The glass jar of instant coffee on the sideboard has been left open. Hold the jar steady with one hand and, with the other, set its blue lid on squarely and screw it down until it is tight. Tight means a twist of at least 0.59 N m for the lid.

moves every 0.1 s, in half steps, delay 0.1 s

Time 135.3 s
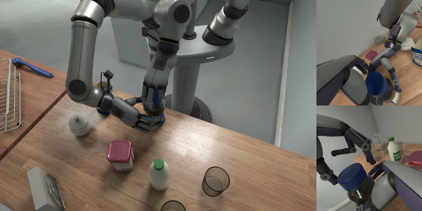C553 R492643354572553545550506414100t517491637i528608639m506608638r483606634 L496623355501600501539499592094t517504636i528392638m505396638r489470582

R494488496i500504499 L502482502t499497500i500502500m500501500
R485476491 L504464506t501494501i500504500r500499503
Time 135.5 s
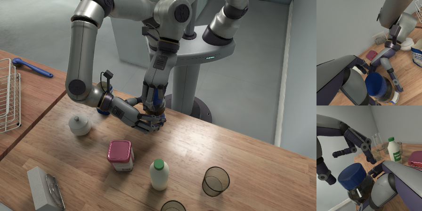C553 R491642354572553545550506414106t517490636i528611639m506613638r483612634 L496622355501600501540499592093t516504636i528393638m505397638r489470586

R475460484 L511444515i500504500
R466444477 L518432529i500503500r500500501
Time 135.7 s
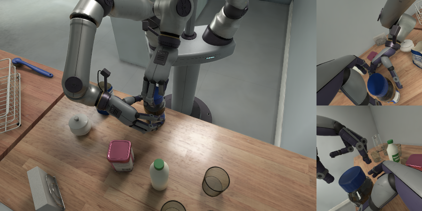C553 R489638352572553545550506414106t517490636i528612638m506613638r483613634 L497616356501600501540499592088t516501637i527396638m505397638r489469587

R460434473 L529432542
R460436475 L534446545
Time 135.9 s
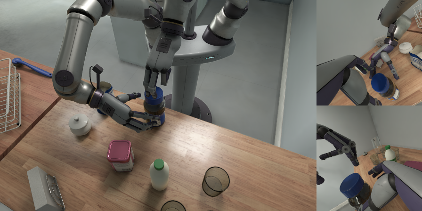C553 R484631349572553545550506414106t517490636i528612638m506613638r483613634 L500608361501600501540499592087t516500637i527397638m506397638r489469588

R468448480 L529460540
R479464486 L520474528
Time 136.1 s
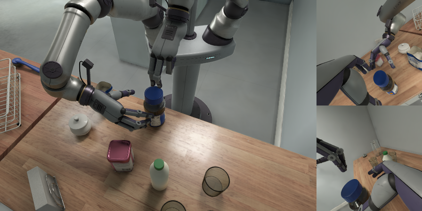C553 R481625347572553545550506414106t517490636i528612638m506613638r483613634 L503603365501600500540499592087t516500637i527397638m506397638r489469588

R489482493 L509488513
hold
